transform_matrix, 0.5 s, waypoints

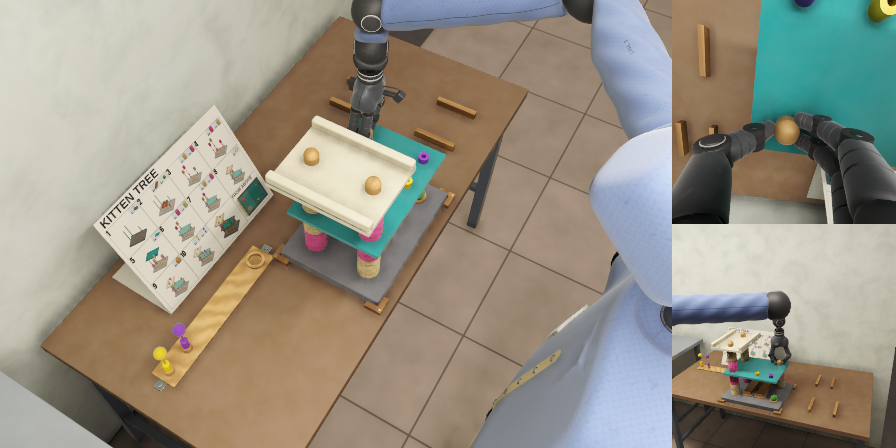R 817 -443 214, 0 1 -100, -26 96 1, 22, tips 0 -22 176, 15 22 177, -15 23 178. Base. Camera 112 474 1501, 37 -42 -83, -76 -65 -1
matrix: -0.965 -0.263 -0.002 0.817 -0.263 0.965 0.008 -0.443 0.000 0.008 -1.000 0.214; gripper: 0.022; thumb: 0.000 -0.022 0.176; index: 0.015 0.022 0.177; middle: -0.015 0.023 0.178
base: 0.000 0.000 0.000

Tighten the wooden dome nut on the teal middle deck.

matrix: -0.775 0.632 0.000 0.815 0.632 0.775 0.006 -0.442 0.004 0.005 -1.000 0.214; gripper: 0.007; thumb: 0.000 -0.017 0.174; index: 0.015 0.019 0.176; middle: -0.015 0.016 0.176
